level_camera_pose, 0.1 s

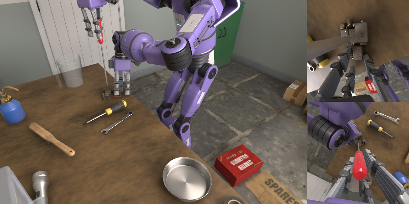R -239 299 891, 1 100 0, -56 1 -83, 18. L -160 586 882, -7 97 -23, -28 20 94, 30. Camera 612, 0 60 80, 100 0 0
R440575473501600500444501417018 L460647470493597477472520594030

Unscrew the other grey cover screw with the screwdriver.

R440575471501600501489501401000 L460647470494597477472521594025
